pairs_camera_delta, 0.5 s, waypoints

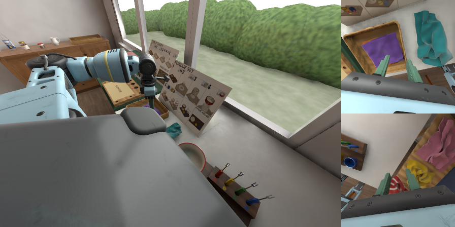R 438 268 141, 8 65 75, 99 6 -16, 40. L -101 -53 612, -2 71 71, 13 70 -70, 45. Base. Head 54 46. Camera 547, 0 -70 -72

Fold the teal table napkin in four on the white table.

R: position x=+0 y=+0 z=+0 | L: position x=+19 y=-8 z=-21 rotation rx=+0.9 ry=-15.1 rz=-16.2 grip=-5 | base forward=+0 left=+0 turn_left=+0.0
